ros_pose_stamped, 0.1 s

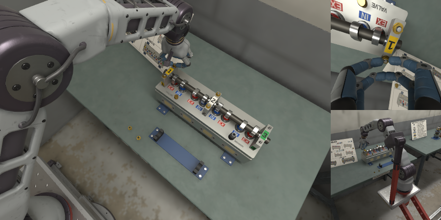R 949 36 1057, 18 7 -98, -34 94 0, 9, tips 17 -12 130, 18 13 131, -18 5 129, -18 -5 129. Base. Camera 558 -249 1639, 32 28 -91, 65 -76 -1
pose: {position: {x: 0.9487, y: 0.0359, z: 1.0573}, orientation: {x: -0.174, y: 0.980, z: 0.016, w: 0.097}}
gripper: {position: 0.0092}
thumb: {thumb_x: 0.0172, thumb_y: -0.0118, thumb_z: 0.1295}
index: {index_x: 0.0184, index_y: 0.0134, index_z: 0.1310}
middle: {middle_x: -0.0184, middle_y: 0.0047, middle_z: 0.1289}
ring: {ring_x: -0.0184, ring_y: -0.0053, ring_z: 0.1288}
base: {forward: 0.0000, left: 0.0000, turn_left: 0.000}

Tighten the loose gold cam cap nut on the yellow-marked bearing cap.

pose: {position: {x: 0.9507, y: 0.0275, z: 1.0573}, orientation: {x: 0.051, y: 0.994, z: -0.006, w: 0.098}}
gripper: {position: 0.0000}
thumb: {thumb_x: 0.0180, thumb_y: 0.0098, thumb_z: 0.1138}
index: {index_x: 0.0184, index_y: -0.0207, index_z: 0.1009}
middle: {middle_x: -0.0184, middle_y: -0.0244, middle_z: 0.1021}
ring: {ring_x: -0.0184, ring_y: 0.0236, ring_z: 0.1020}
